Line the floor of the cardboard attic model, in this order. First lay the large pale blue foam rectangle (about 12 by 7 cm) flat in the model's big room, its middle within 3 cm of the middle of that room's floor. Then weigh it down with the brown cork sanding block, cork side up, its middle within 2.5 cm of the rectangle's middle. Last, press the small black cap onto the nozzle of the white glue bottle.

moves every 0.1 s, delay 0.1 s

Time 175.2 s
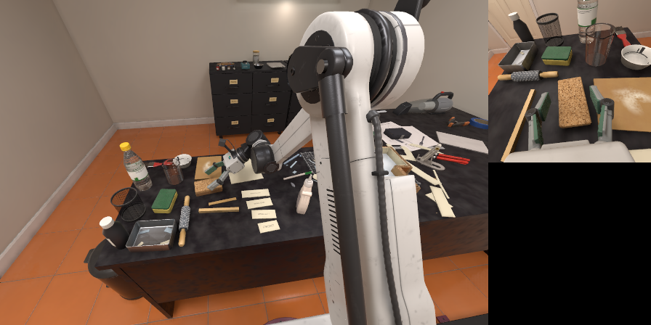C540 R464638387421557479474500597079e532518318

R499515500
R500508500
hold
hold
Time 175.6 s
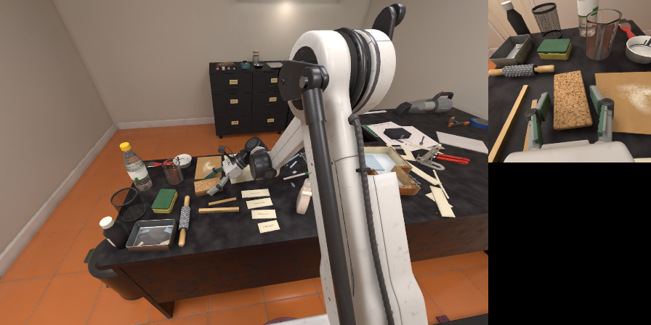C540 R463644387421557478473500596079e530522322

R500500500500500500467
hold
hold
hold
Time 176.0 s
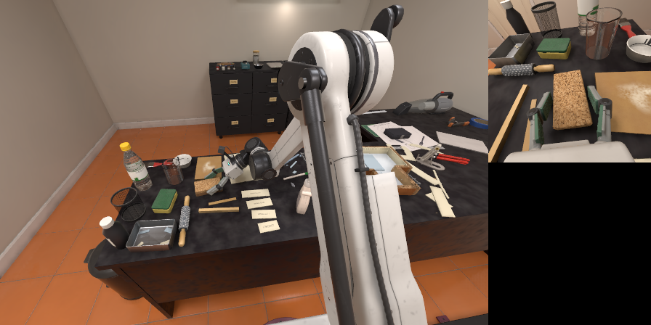C540 R463644387421557478473500596066e530522322

hold
hold
R500499500
R500493500
R500486500
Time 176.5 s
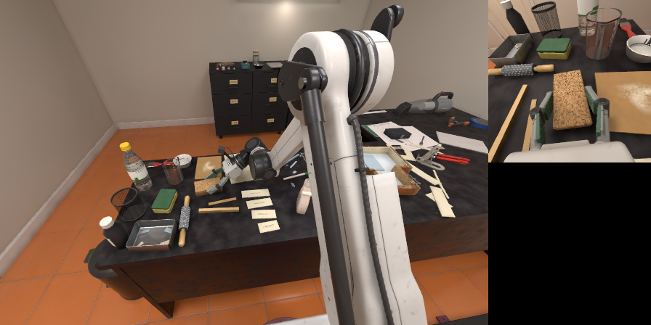C540 R463644387421557478473500596061e530522322

R500475500
R500467500
R500467500
R500473500
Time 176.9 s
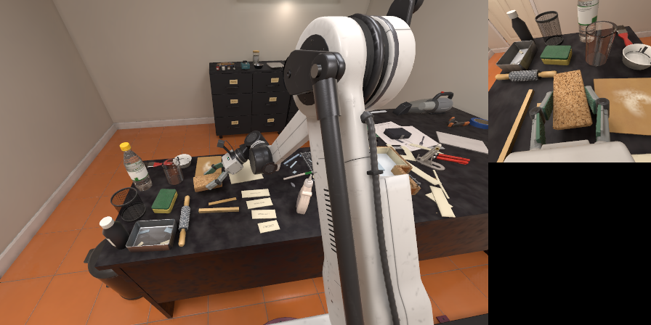C540 R463636387421557478473500596061e531518318

R500483500
hold
hold
hold
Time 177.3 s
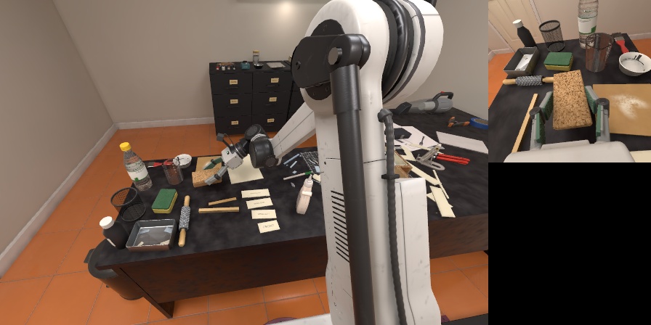C540 R463631387421557478473500596061e532515313

hold
R503498503500501500500
R507494506500503500500
R514489510500506500500
R521484514500509500500
R530479520500513500500
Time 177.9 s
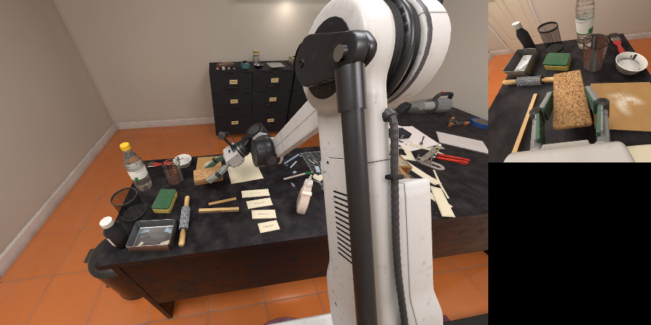C540 R465629389420557480476500597061e534514312

R538474525501516500500
R546470529501519500500
R553467530500521500500
R558466531500522500500
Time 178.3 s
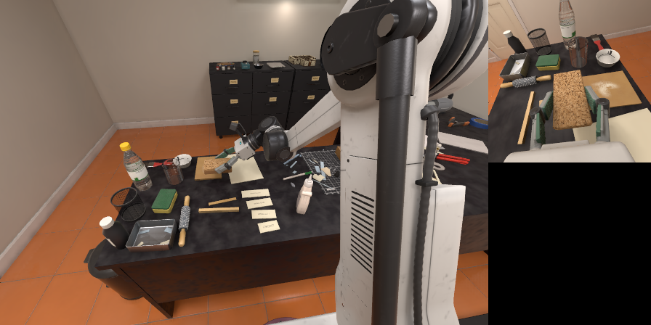C540 R476621396418557494492500600061e539509306

R560468531500522500500
R562470530501523500500
R564473530500523500500
R566476528500523500500
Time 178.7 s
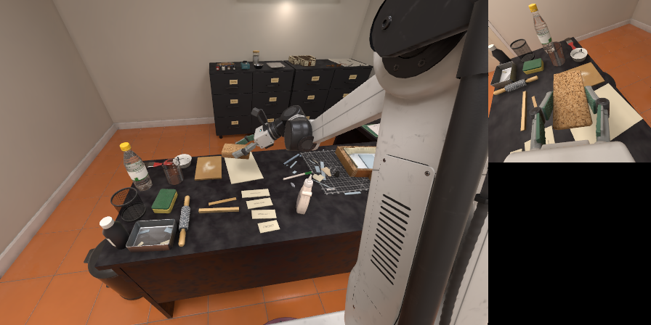C540 R495611406419557513517500599061e547505297

R568479528500523500500
R569482526501522500500
R570486525501522500500
R571490524500522500500
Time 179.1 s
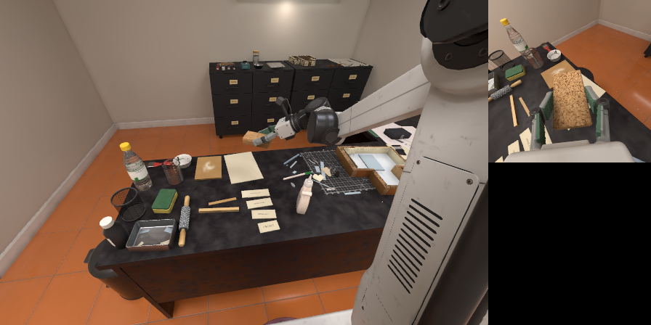C540 R517603415425557533541500591061e552502291

R572493523500522500500
R573497522500521499500
R574500520500521499500
R575504519500521499500
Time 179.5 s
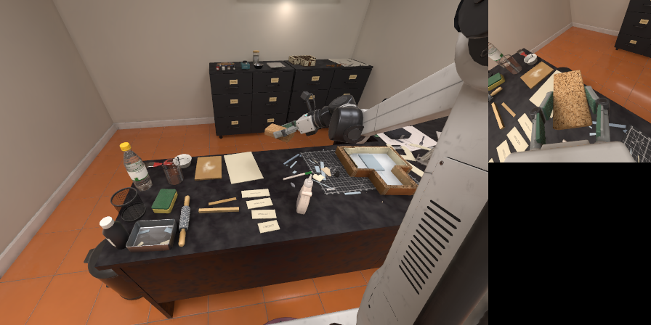C540 R541600422435557550561501579061e556501288

R575507517500521500500
R575510515500520500500
R575513513500519500500
R574515511500519499500
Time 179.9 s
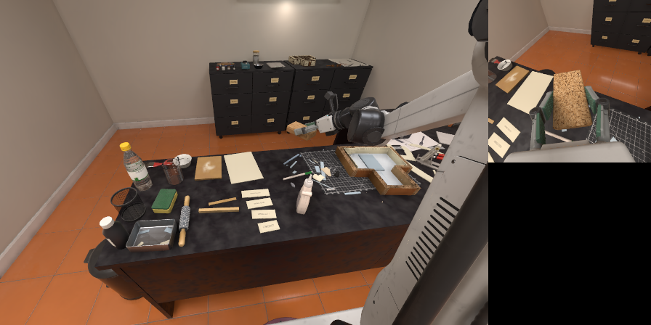C540 R565602428448557564578501563061e561502289

R574517510500518499500
R574518508500518499500
R574520506500518499500
R574521503500518500500
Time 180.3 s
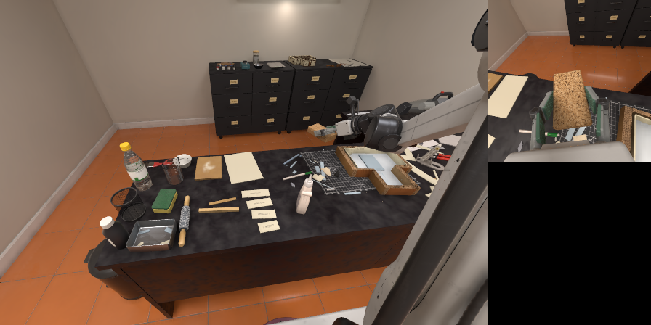C540 R590607431462557573589500546061e568505293

R573522502500517500500
R573523500500517499500
R573524498500517499500
R573524495500517499500
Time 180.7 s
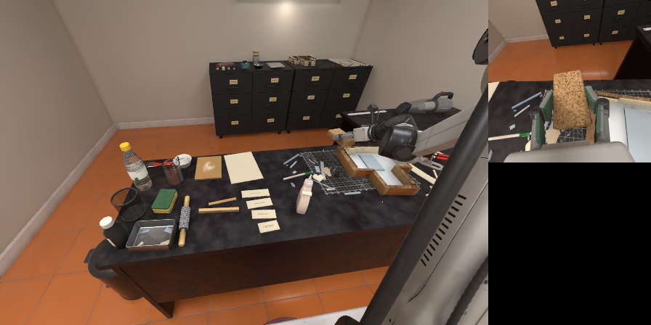C540 R614614432477557579596501528061e576509297

R571525493500516500500
R567524492500515500500
R561522491500513500500
R552519491499512499500
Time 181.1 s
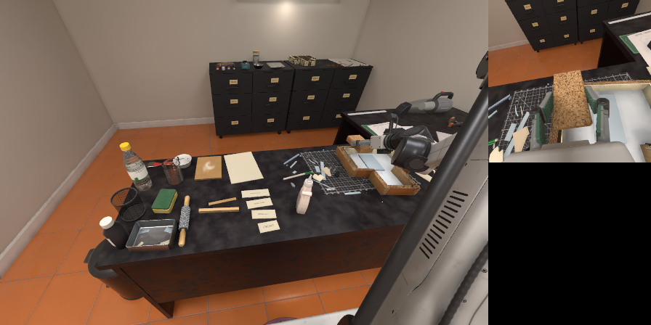C540 R637622430491557582599501510061e584514301

R543515492499510499500
R531511493499508500500
R522508495500505500500
R513505497
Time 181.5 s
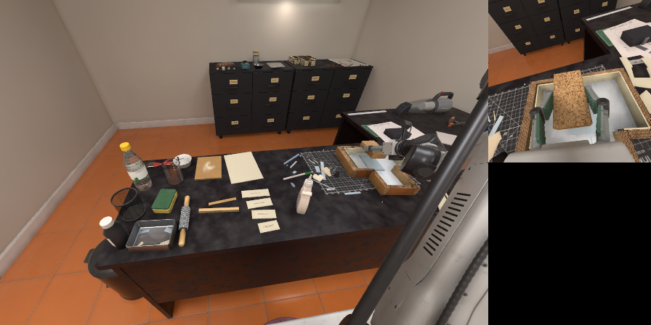C540 R652627428501557582600500499061e590517303

hold
hold
R500500500
hold
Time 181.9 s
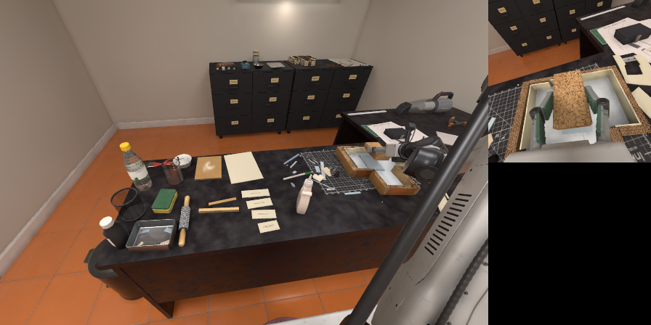C540 R656629427503557582600500496061e592518303

hold
R500505500
R500511500
R500519500
R500525500
R500527500
